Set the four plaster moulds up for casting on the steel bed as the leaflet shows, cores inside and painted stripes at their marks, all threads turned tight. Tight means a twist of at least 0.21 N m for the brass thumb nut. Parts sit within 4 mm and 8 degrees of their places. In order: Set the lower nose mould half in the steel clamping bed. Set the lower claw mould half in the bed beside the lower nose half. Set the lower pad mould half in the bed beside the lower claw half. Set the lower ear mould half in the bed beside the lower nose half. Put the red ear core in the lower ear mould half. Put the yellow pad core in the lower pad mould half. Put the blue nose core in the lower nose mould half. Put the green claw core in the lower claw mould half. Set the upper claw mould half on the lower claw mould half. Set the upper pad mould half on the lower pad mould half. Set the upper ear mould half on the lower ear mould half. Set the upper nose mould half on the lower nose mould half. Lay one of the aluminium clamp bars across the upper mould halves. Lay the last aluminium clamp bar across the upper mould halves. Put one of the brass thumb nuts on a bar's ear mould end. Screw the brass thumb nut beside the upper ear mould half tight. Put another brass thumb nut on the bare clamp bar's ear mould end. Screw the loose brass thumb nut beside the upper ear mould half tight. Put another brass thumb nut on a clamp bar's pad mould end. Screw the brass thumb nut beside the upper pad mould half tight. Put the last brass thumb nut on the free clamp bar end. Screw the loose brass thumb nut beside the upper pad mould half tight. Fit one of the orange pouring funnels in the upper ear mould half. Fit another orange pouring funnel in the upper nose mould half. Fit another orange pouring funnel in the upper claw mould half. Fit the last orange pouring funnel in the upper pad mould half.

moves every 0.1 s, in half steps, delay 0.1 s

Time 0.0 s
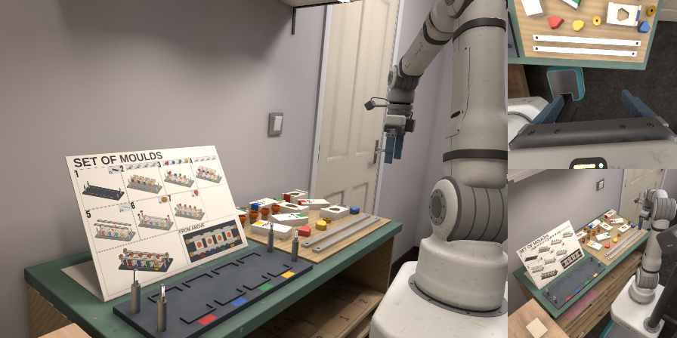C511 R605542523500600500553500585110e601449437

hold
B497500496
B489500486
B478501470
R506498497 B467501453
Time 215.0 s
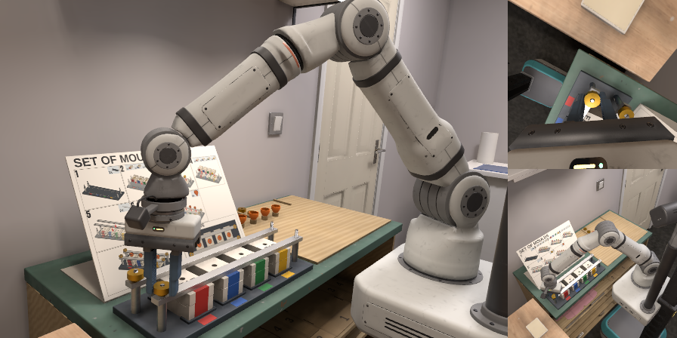C511 R469584395500600500402500521027e541473419

R500500500500618500500
R500500500500618500500
R500500500500618500500
R500500500500616500500
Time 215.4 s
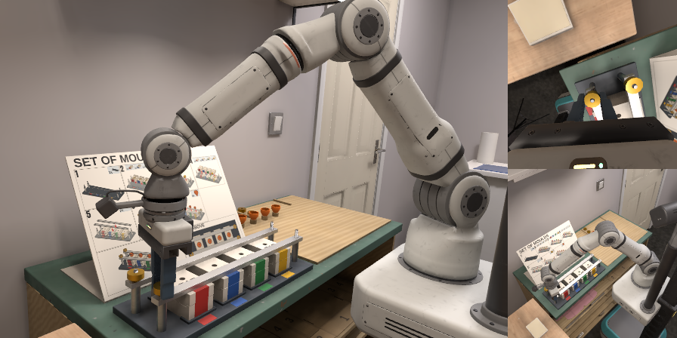C511 R469584395500600500451500587027e541473419

R500500500498616500500
R500500500498618500500
R500500500500618500500
R500500500500618500500
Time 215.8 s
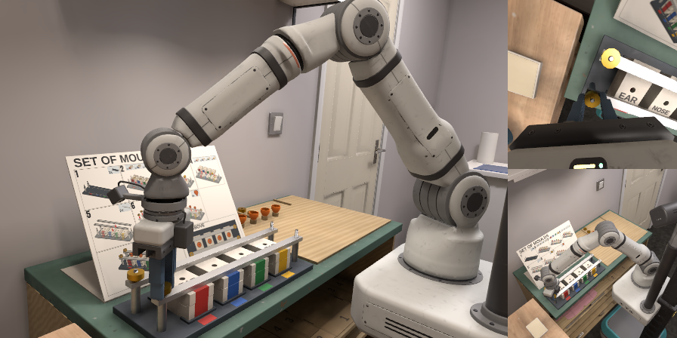C511 R469584395500600500533500595027e541473419

R500500500498618500500
R500500500498616500500
R500500502500616500500
R500500502500618500500
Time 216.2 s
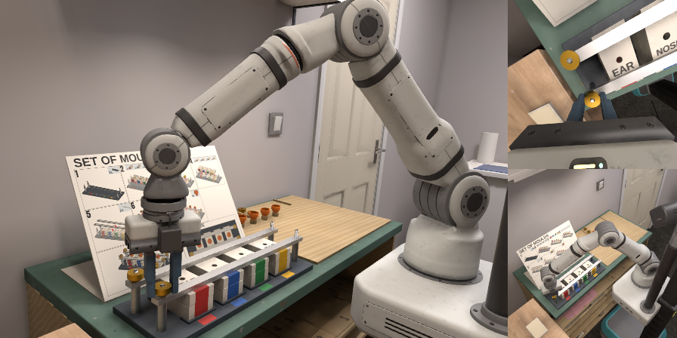C511 R469584395500600500592500538027e541473419

R500500502500618500500
R500500502500618500500
R500500502500616500500
R500500502500608500500
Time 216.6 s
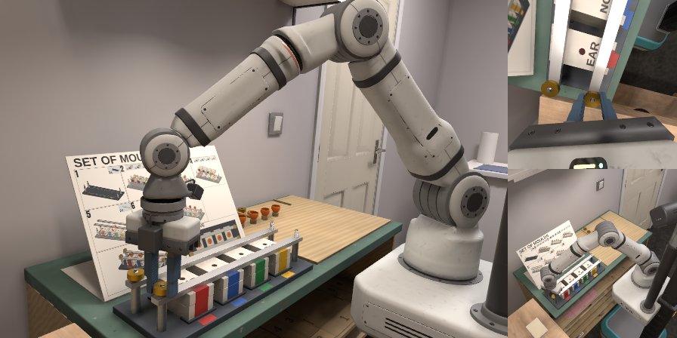C511 R469584395500600500590500456027e541473419

R502500500500570500500
R502500500500528500500
hold
hold
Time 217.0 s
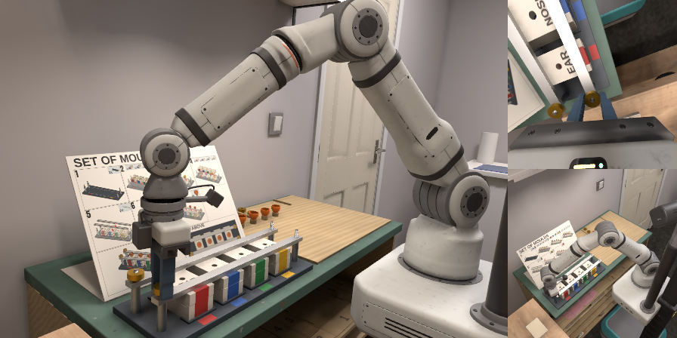C511 R468584395500600500556500417027e541473419

R502500500500500500510
hold
hold
R500498500
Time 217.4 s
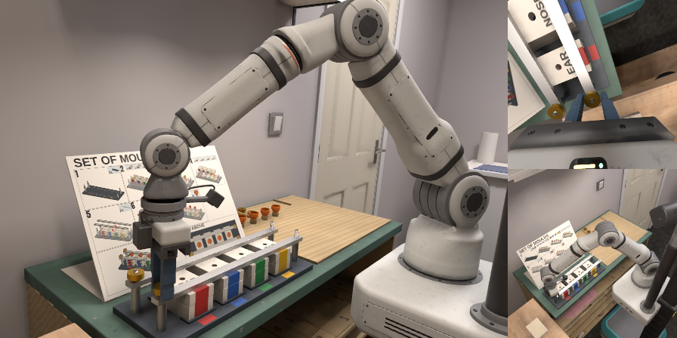C511 R469584395500600500556500417036e541473419

R498498500500492500500
R500498500500452500500
R500500500500410500500
R500500500500388502500
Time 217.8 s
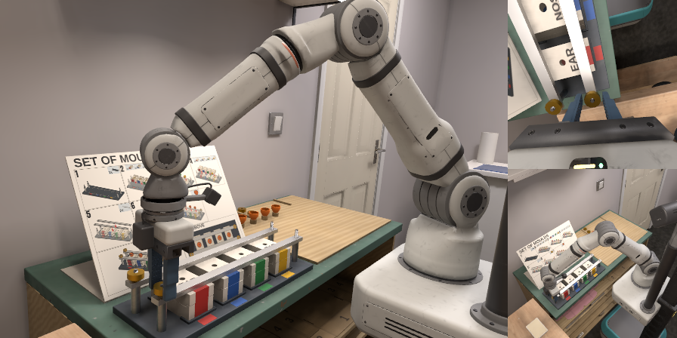C511 R469584395500600500573500431037e541473419

R500500500500384500500
R500500500500382500500
R500500500500382500500
R500500500500384500500
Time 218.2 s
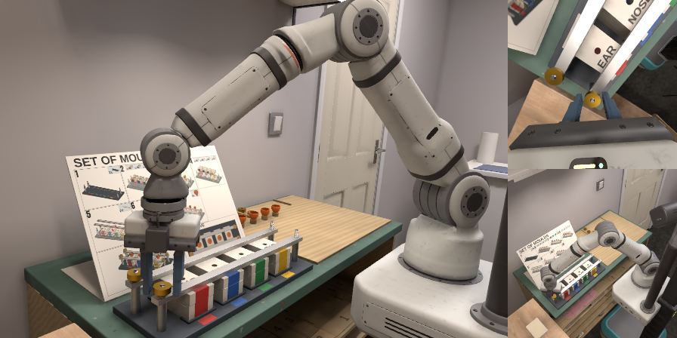C511 R469584395500600500600500509037e541473419

R500498500500384500500
R500500500500382500500
R500500500500382500500
R500500500500384500500
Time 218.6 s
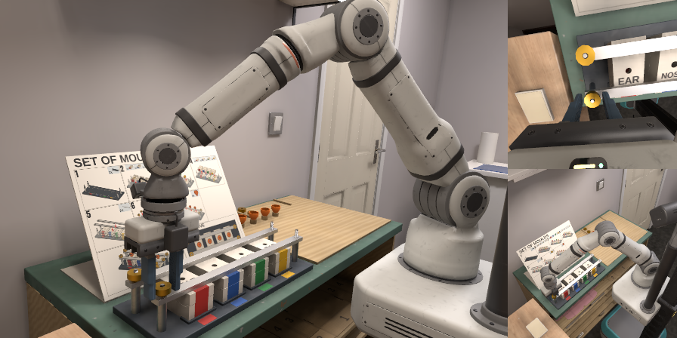C511 R469584395500600500560500580037e541473419

R500498500500384500500
R500500500500384500500
R500500500500382500500
R500500500500382500500
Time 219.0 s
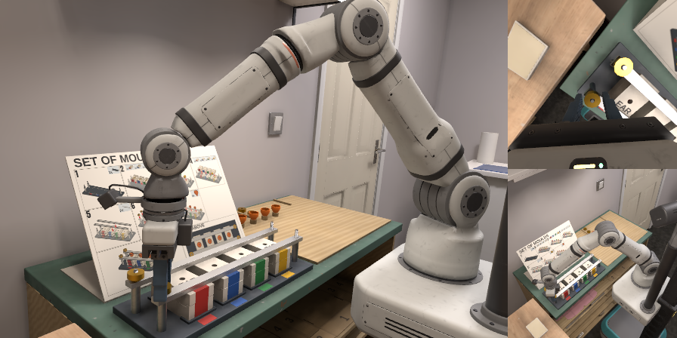C511 R469584395500600500480500598037e541473419

R500498500500384500500
R502500500500384500500
R502500500500382500500
R500500500500382500500
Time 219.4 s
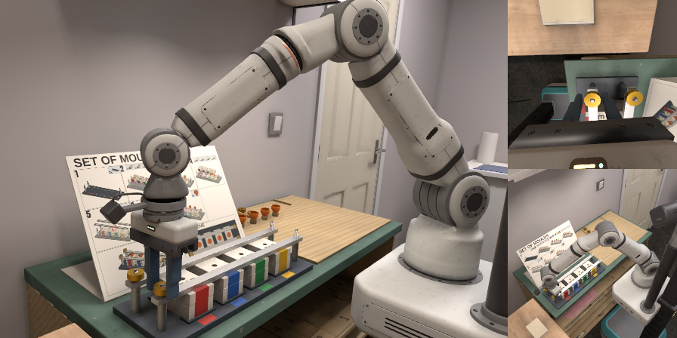C511 R469584395500600500413500550037e541473419

R500498500500384502500
R500500500500384502500
R500500500500382500500
R500500500500382500500
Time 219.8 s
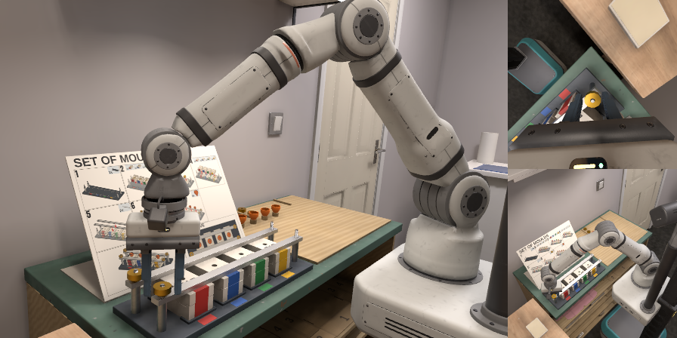C511 R469584395500600500405500468037e541473419

R500500500500384500500
R500498500500384502500
R500498500500390502500
R500500500500430500500
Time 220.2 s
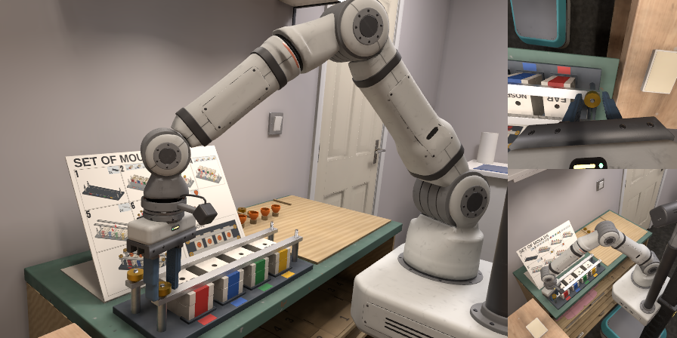C511 R469584395500600500460500408037e541473419

R500500500500472500500
R500500500
hold
R500500500500502500485
R500500500
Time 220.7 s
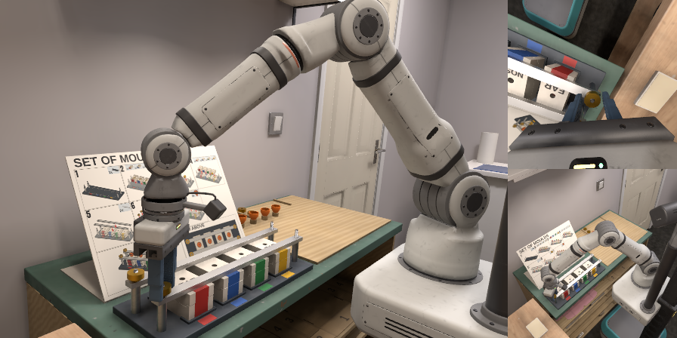C511 R469584395500600500481500402037e541473419

hold
hold
hold
hold
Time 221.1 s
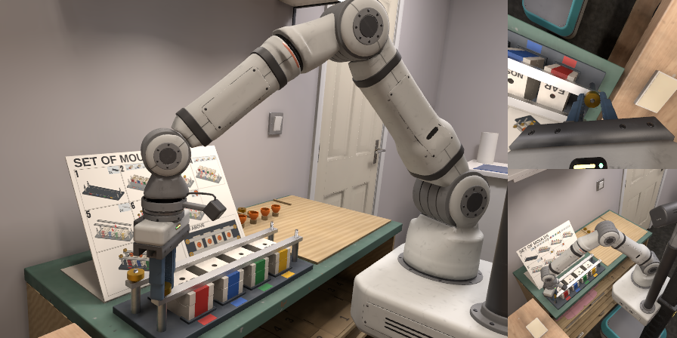C511 R469584395500600500481500402027e541473419

R500500500500508500494
R500500500500546500500
R500500500500590500500
R500500500500612500500
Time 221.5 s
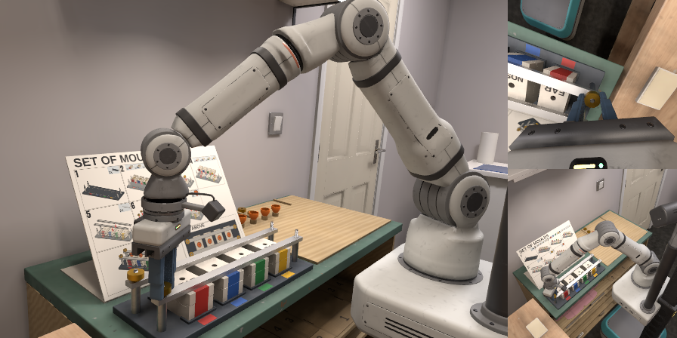C511 R469584395500600500468500405027e541473419

R500500500500616500500
R500500500500616500500
R500500500500618500500
R500500500500618500500
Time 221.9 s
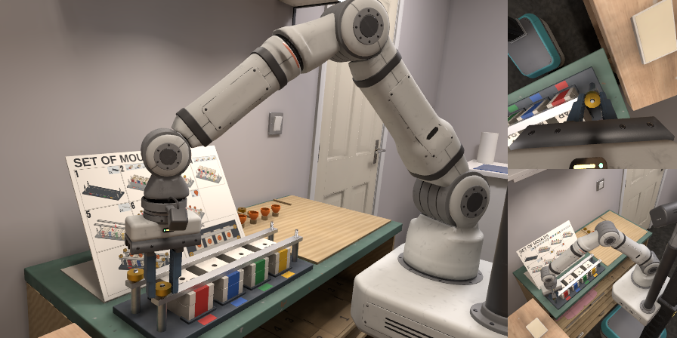C511 R469584395500600500409500459027e541473419

R500500500500618500500
R500500500498616500500
R500500500498616500500
R500500500500618500500
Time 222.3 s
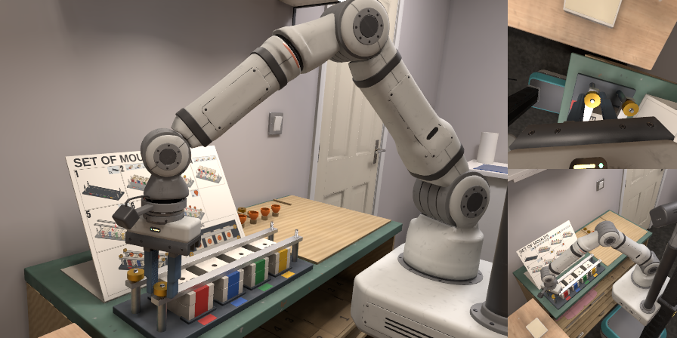C511 R469584395500600500409500541027e541473419

R500500500500618500500
R500500500498616500500
R500500500498616500500
R500500500500618500500
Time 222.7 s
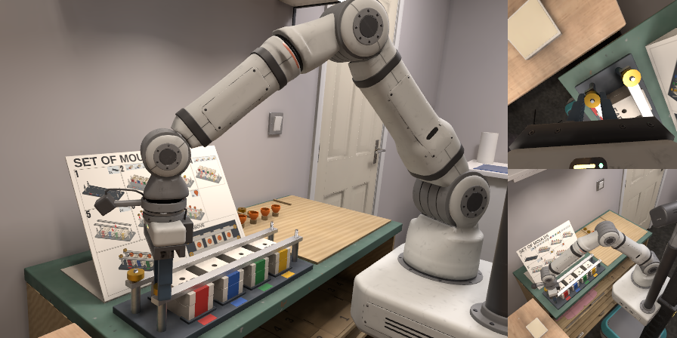C511 R469584395500600500470500595027e541473419

R500500500498618500500
R500500500498618500500
R500500500498618500500
R500500500498618500500
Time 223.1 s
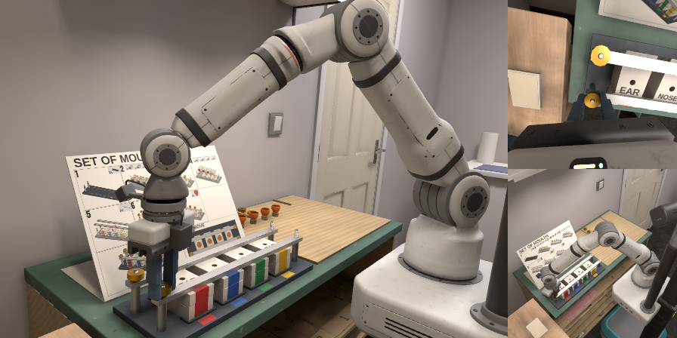C511 R469584395500600500552500586027e541473419

R500500500498616500500
R500500500500616500500
R500500500500618500500
R500500500500618500500
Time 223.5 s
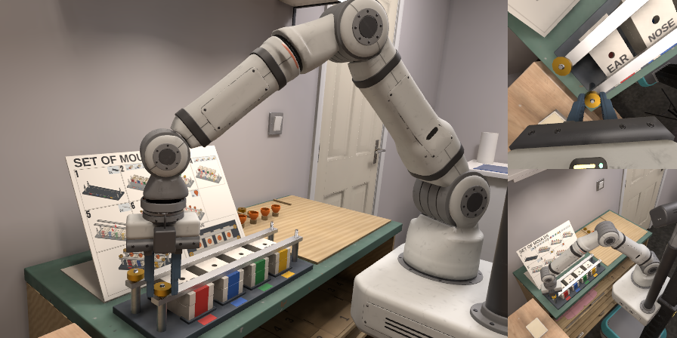C511 R469584395500600500598500518027e541473419

R500500500500616500500
R500500500500616500500
R500500500500610500500
R500500500500570500500
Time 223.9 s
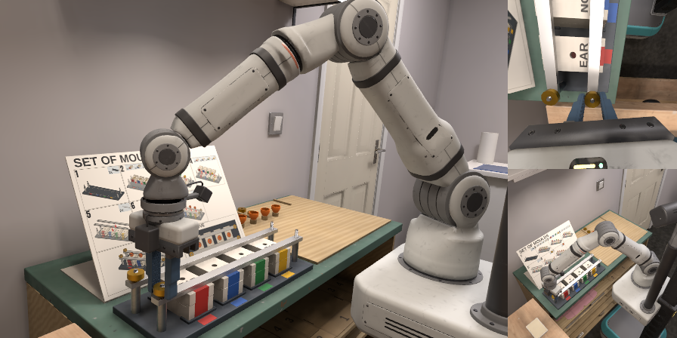C511 R469584395500600500579500439027e541473419

R500500500500528500500
hold
hold
R500500500500500500510
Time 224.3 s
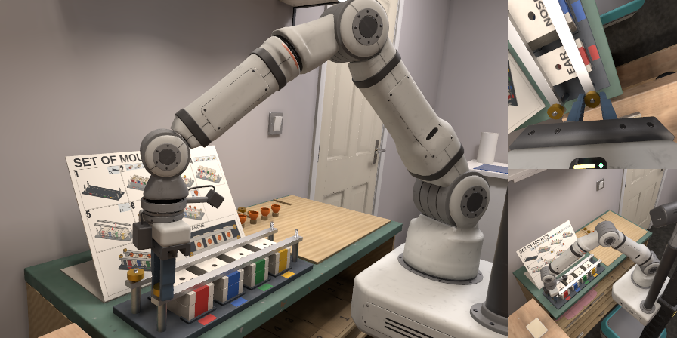C511 R469584395500600500556500417027e541473419

hold
hold
hold
R500498500500492500500
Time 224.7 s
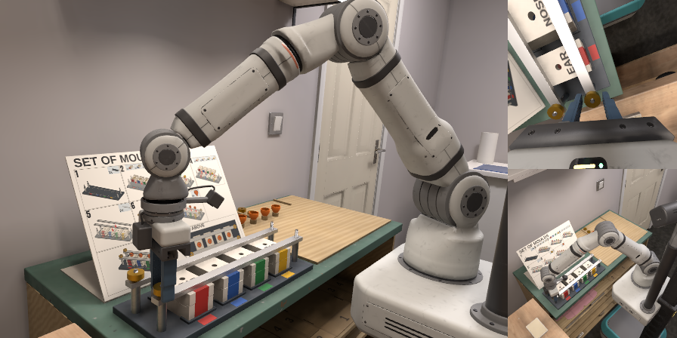C511 R469584395500600500556500417037e541473419

R500498500500452500500
R500500500500410500500
R500500500500388500500
R500500500500384500500
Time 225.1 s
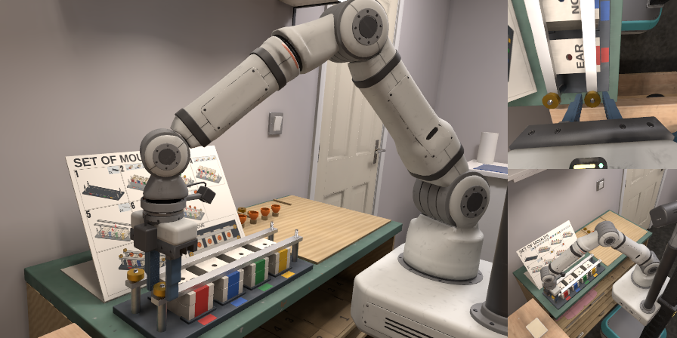C511 R469584395500600500585500448037e541473419

R500498500500382500500
R502500500500382500500
R502500500500384500500
R500500500500384500500
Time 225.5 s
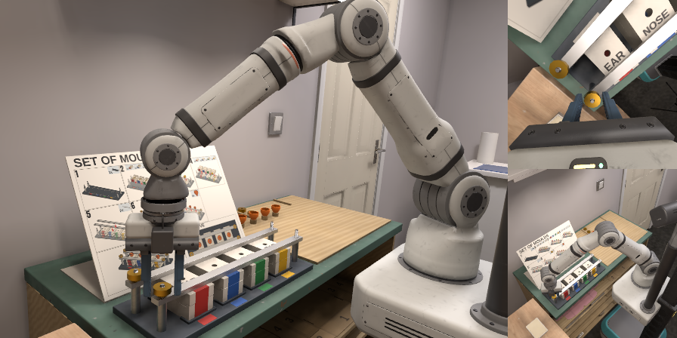C511 R469584395500600500596500529037e541473419

R500498500500382500500
R500500500500382500500
R500500500500384500500
R500500500500384500500
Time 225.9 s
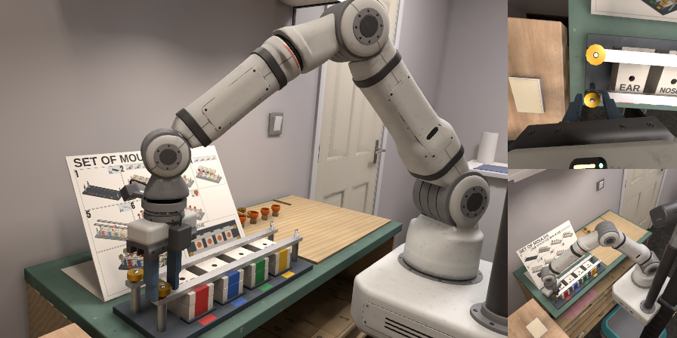C511 R469584395500600500542500591037e541473419

R500500500500384500500
R500500500500382500500
R500500500500382500500
R500498500500384500500
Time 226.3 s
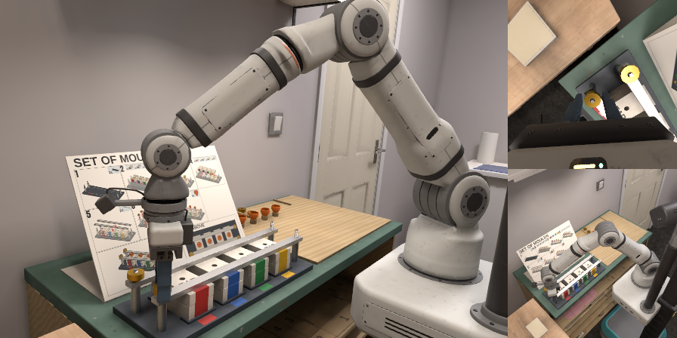C511 R469584395500600500459500591037e541473419

R500498500500384500500
R500500500500382500500
R500500500500382500500
R500500500500384500500
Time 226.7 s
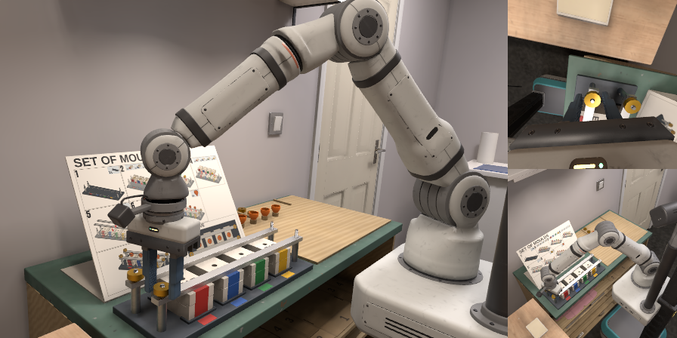C511 R469584395500600500405500530037e541473419

R500498500500384502500
R500500500500382502500
R500500500500382500500
R500500500502384500500
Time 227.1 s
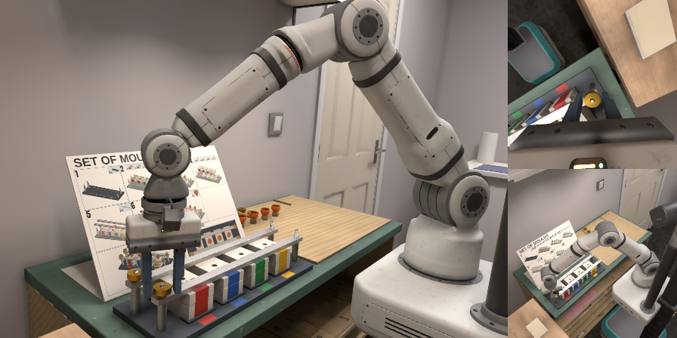C511 R469584395500600500414500449037e541473419

R500500500500384500500
R502500500500390500500
R500500502500430500500
R500498500500472500500
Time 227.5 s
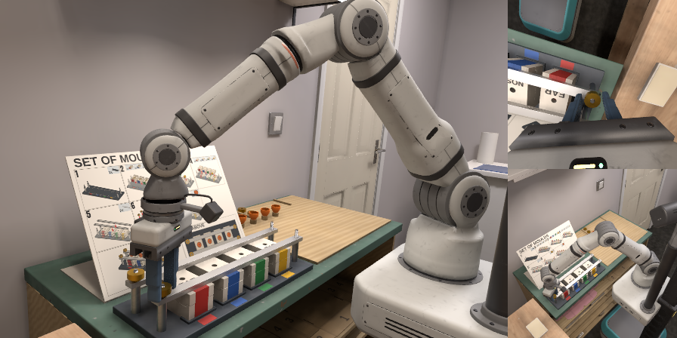C511 R469584395500600500476500403037e541473419

hold
hold
R500500500500502500485
hold
hold
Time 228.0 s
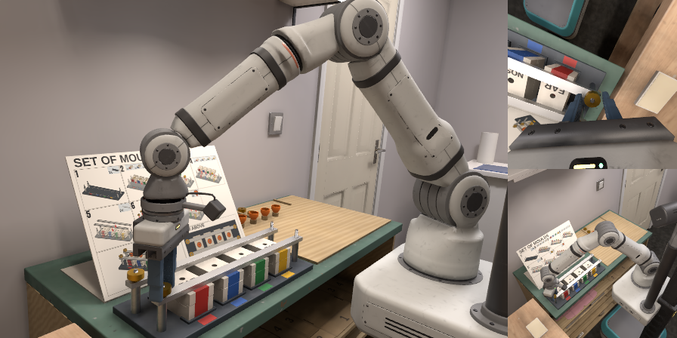C511 R469584395500600500481500402037e541473419

hold
R500500500500508500500
R500500500500546500500
R500500500500590500494
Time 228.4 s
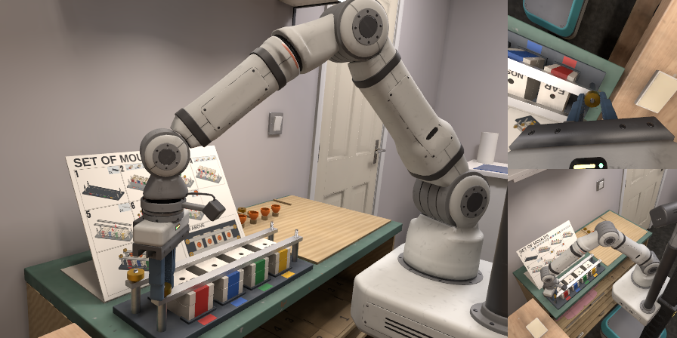C511 R469584395500600500479500402027e541473419

R500500500500612500500
R500500500500616500500
R500500500500616500500
R500500500500618500500
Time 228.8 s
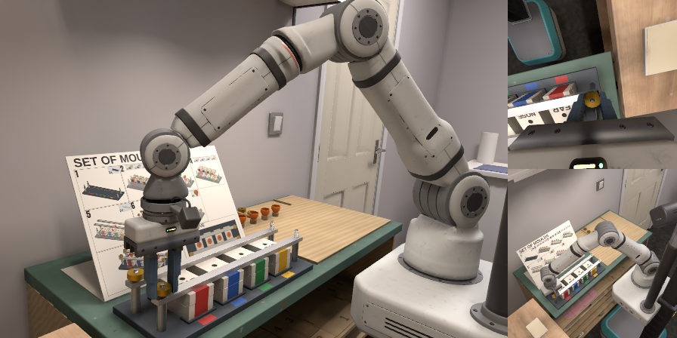C511 R469584395500600500419500441027e541473419

R500500500500618500500
R500500500500618500500
R500500500500616500500
R500500500500616500500
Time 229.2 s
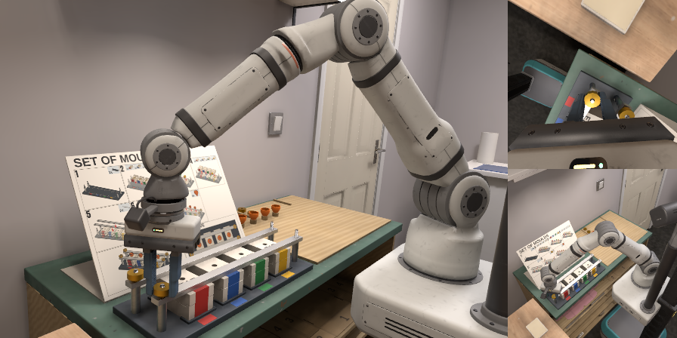C511 R469584395500600500402500521027e541473419

R500500500500618500500
R500500500500618500500
R500500500500616500500
R500500500500616500500
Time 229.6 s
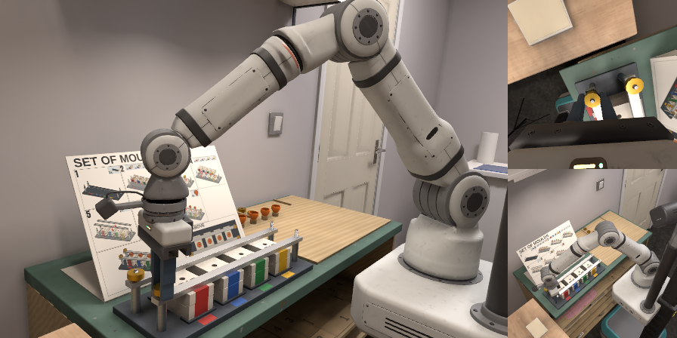C511 R469584395500600500451500587027e541473419

R500500500500618500500
R500500500500618500500
R500500500500618500500
R500500500500616500500
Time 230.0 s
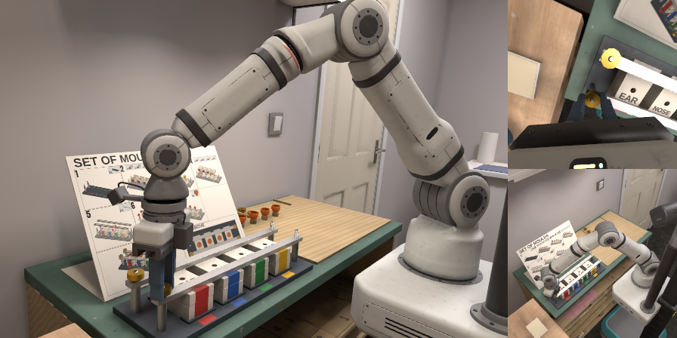C511 R469584395500600500533500594027e541473419

R500500500500616500500
R500500500500618500500
R500500500500618500500
R500500500498618500500
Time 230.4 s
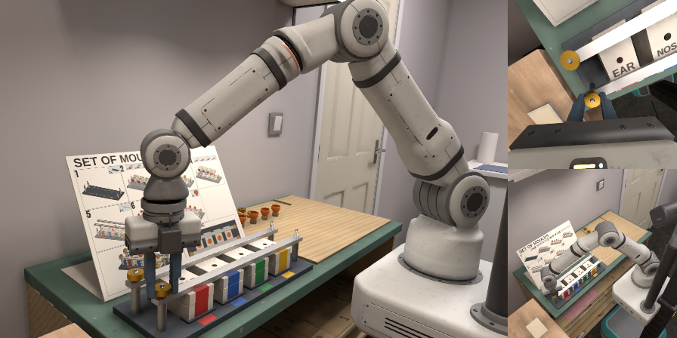C511 R469584395500600500592500538027e541473419

R500500500498616500500
R500500500500616500500
R500500500500618500500
R500500500500610500500
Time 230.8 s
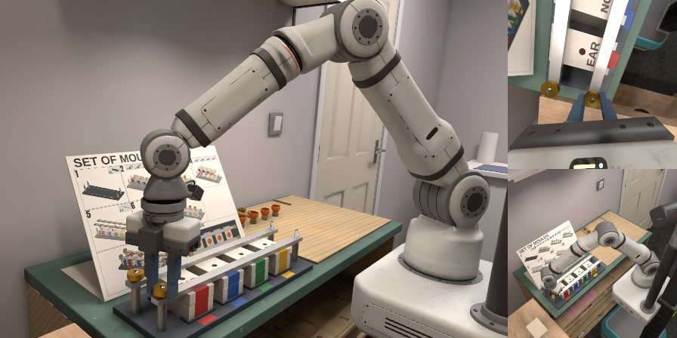C511 R469584395500600500590500457027e541473419

R500500500500570500500
R500500500500528500500
hold
hold
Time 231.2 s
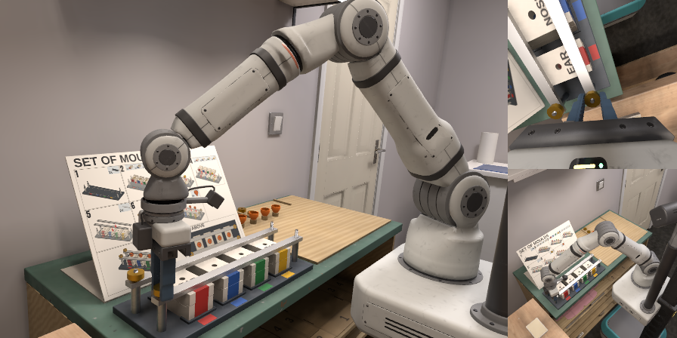C511 R469584395500600500556500417027e541473419

R500500500500500500510
hold
hold
hold
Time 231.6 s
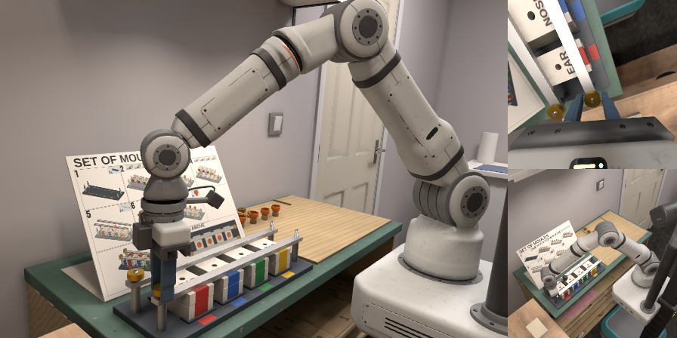C511 R469585395500600500556500417037e541473419

R500500500500492500500
R500500500500450500500
R500500500500406500500
R502500500500384500500
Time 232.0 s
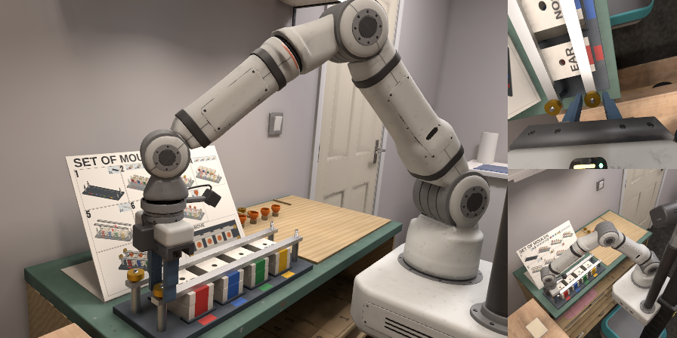C511 R468585395500600500573500432037e541473419

R502498500500380500500
R500498500500380500500
R500500500500380500500
R500500500500380500500
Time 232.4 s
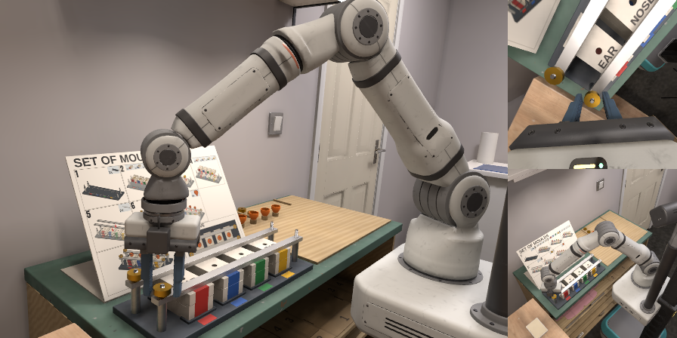C511 R469584395500600500599500512037e541473419

R500500500500380500500
R500500500500378500500
R500500500500378500500
R500500500500380500500
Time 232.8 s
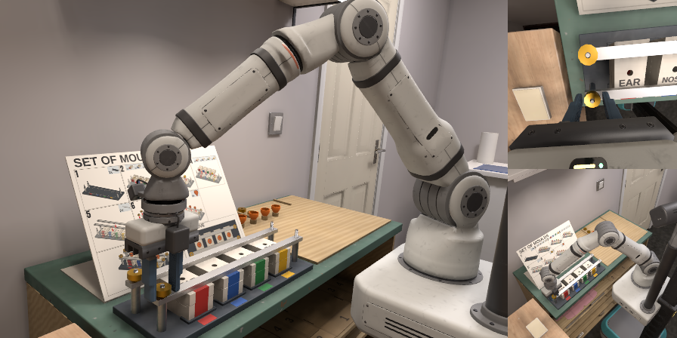C511 R469585395500600500555500584037e541473419

R500498500500380500500
R500498500500380500500
R500500500500380500500
R500500500500378500500
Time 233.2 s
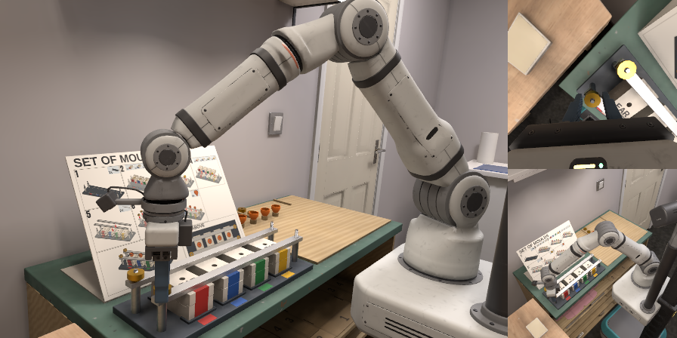C511 R469584395500600500472500596037e541473419

R500500500500378500500
R500500500500380500500
R500500500500388500500
R500500500500428502500
